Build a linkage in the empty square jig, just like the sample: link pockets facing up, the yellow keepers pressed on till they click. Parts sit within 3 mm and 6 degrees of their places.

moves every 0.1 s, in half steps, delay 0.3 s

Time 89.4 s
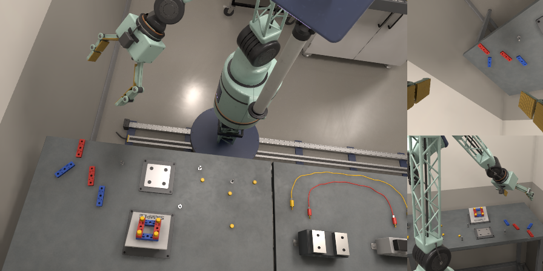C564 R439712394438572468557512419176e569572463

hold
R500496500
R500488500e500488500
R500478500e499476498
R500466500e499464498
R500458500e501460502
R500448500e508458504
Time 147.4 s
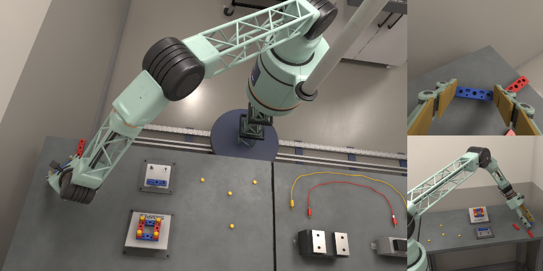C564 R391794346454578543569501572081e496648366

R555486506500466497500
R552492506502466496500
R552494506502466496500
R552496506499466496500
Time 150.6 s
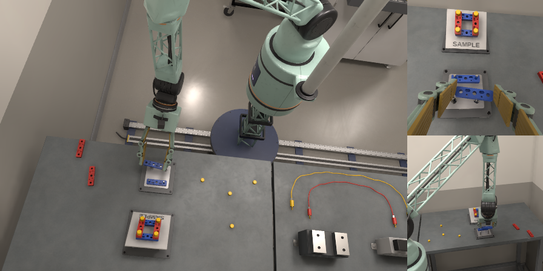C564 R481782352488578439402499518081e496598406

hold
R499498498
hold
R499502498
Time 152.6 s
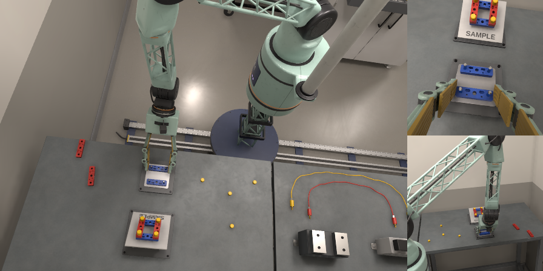C564 R484794352495578438400500508081e488610405

hold
hold
hold
hold
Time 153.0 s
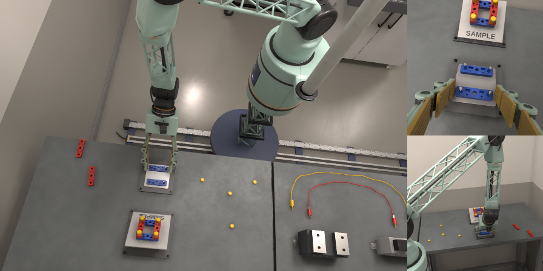C564 R484795352495578438400500508092e488611405

R500478500
R498456501
R493448500500498500500
R483456498500498500460
R454472492500496500460
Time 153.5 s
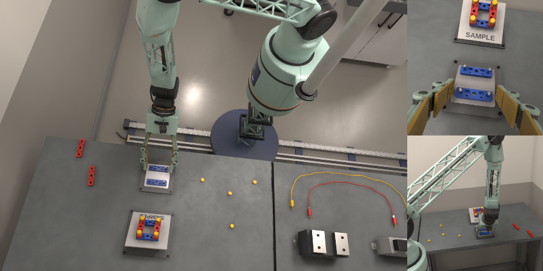C564 R484792352495578437400500508092e489609405

R429486489502494499460
R405498487502494499460
R396502485500494500469
R395502487500494500500
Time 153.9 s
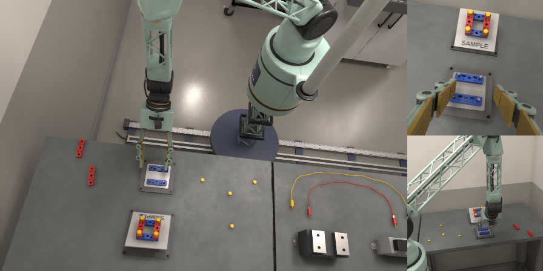C564 R478783351496578438400500506078e493600408

R394504485501494502500
R395506484500496503500
R395506484500496503500
R394508482500496503500
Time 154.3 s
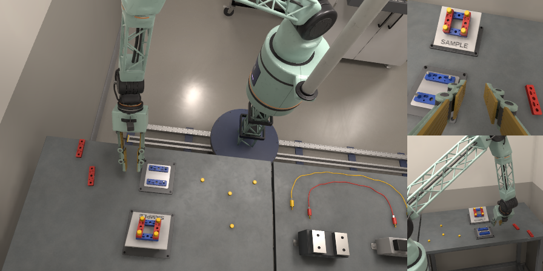C564 R456784348501579439400502501040e489604413

R394508482499496506500
R404514485499498506500
R414520485498498504500
R440528487498500504500
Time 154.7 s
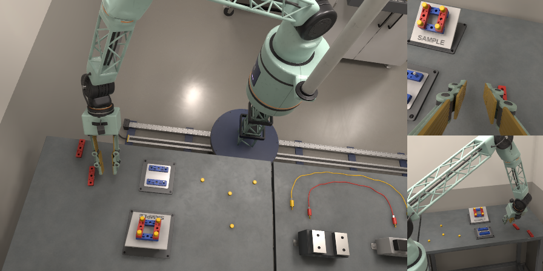C564 R433786345505580440400502495040e482613415

R468530491
R488516494
hold
hold
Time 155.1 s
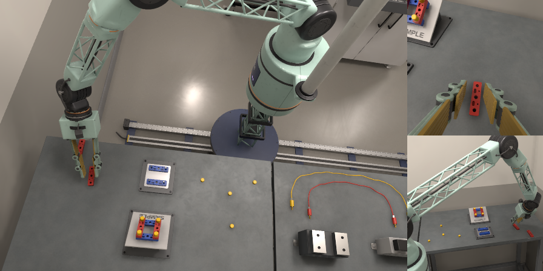C564 R417791343507580440400502492040e476625416

hold
R503510500
R504520502
R503524500500502500500
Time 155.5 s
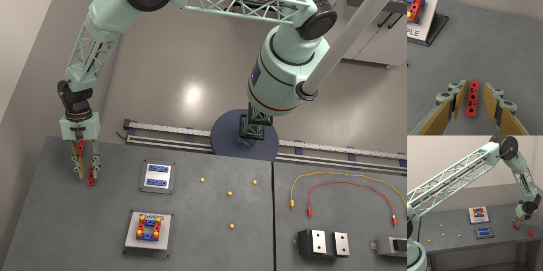C564 R416792342504579439400500493040e475627416

R502522499
R502518499
R500512500
hold
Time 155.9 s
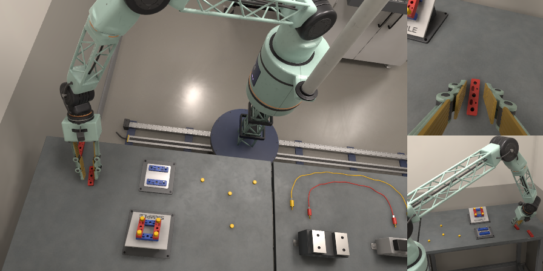C564 R417796342504579439400500494040e474629416

hold
R500500500500500500460
hold
hold
hold
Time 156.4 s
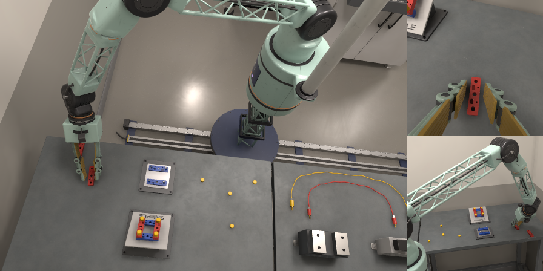C564 R417798342504579439400500494040e474631415

hold
hold
hold
hold
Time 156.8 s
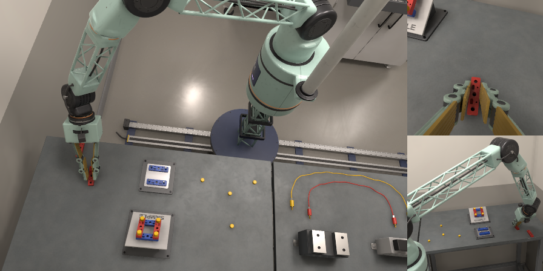C564 R417798342504579439400500494021e474631415

R506478501
R516458501
R544446502501502502500
R572450503502504499500
R595462503502506499500
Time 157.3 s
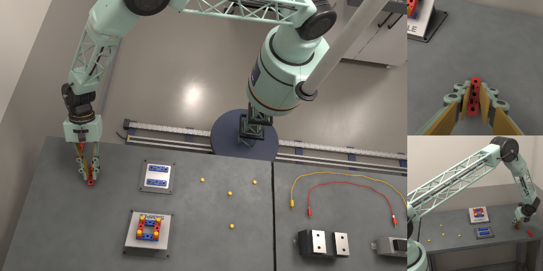C564 R417795342503579439400500494021e474630415

R605474503500506497500
R610488502501504494500
R611492501501504494500
R611492501500504497500
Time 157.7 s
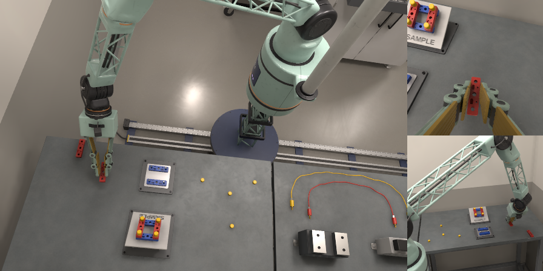C564 R434785343499579439400498500021e482614414

R611494501500504497500
R606496500501504494500
R596500501501504494500
R570508500
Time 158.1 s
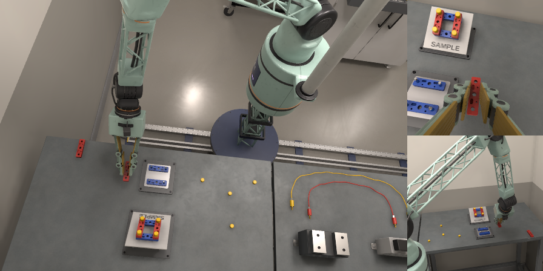C564 R457783344495579439400498505021e490604410

R543514500500500497500
R520512500
hold
hold
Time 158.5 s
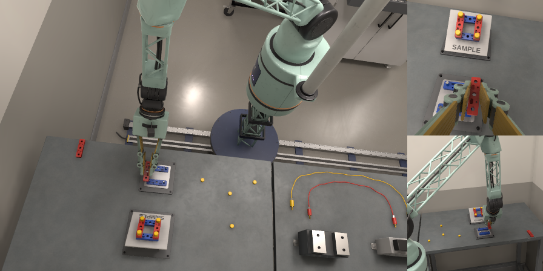C564 R475784345494580440400499509021e496599404

hold
R499506498
R500512500
R500514500
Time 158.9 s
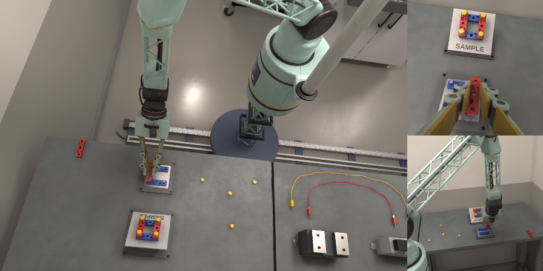C564 R476785345495580440400500509021e496600403

R500514500
R500516500
R500520500
R500522500
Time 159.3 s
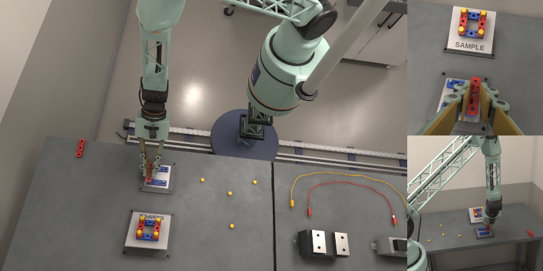C564 R476787344495580440400500508021e495602403

R500518500
R500510500
hold
hold
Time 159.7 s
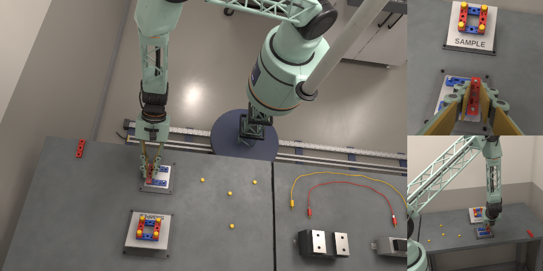C564 R476791344495580440400500508021e493606402

R500502500500500500514
hold
hold
hold
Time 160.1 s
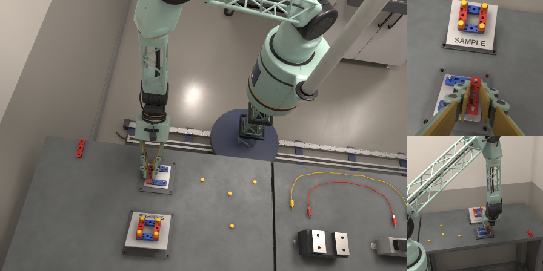C564 R476792344495580440400500509021e492607401

hold
hold
R500480500
R497460502500502500540
R483462508500510500540
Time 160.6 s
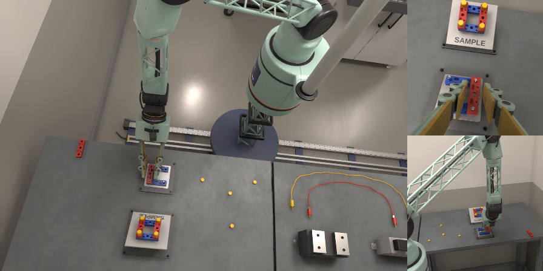C564 R476792344495580440400500509035e492607401

R464478512500520500540
R448490517500528500540
R441492522500536500540
R435496524500538500536
